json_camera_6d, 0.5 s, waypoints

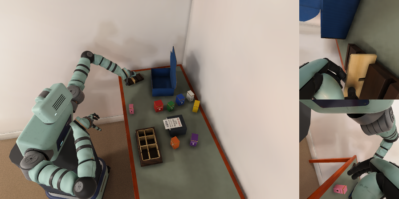R -300 142 1167, 48 43 76, -35 -70 62, 70, tips 13 -1 105, 18 81 106, 3 81 105. L -158 -196 1717, -30 16 94, -85 40 -34, 0, tips 15 -31 90, 16 -44 91, 6 -37 55. Base. Camera 1956, 0 -66 -75
{"right": {"position": [-0.300, 0.142, 1.167], "rotation": [-0.801, 0.568, 0.188, -0.352, -0.701, 0.620], "gripper": 0.070, "thumb": [0.013, -0.001, 0.105], "index": [0.018, 0.081, 0.106], "middle": [0.003, 0.081, 0.105]}, "left": {"position": [-0.158, -0.196, 1.717], "rotation": [0.426, 0.904, -0.017, -0.853, 0.396, -0.341], "gripper": 0.000, "thumb": [0.015, -0.031, 0.090], "index": [0.016, -0.044, 0.091], "middle": [0.006, -0.037, 0.055]}, "base": [0.000, 0.000, 0.000]}

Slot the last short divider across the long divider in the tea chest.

{"right": {"position": [-0.300, 0.142, 1.167], "rotation": [-0.801, 0.569, 0.188, -0.352, -0.701, 0.621], "gripper": 0.070, "thumb": [0.013, -0.002, 0.105], "index": [0.018, 0.080, 0.106], "middle": [0.003, 0.081, 0.105]}, "left": {"position": [-0.156, -0.221, 1.670], "rotation": [0.370, 0.928, -0.040, -0.892, 0.342, -0.296], "gripper": 0.000, "thumb": [0.017, -0.046, 0.080], "index": [0.019, -0.030, 0.081], "middle": [0.006, -0.037, 0.053]}, "base": [0.000, 0.000, 0.000]}
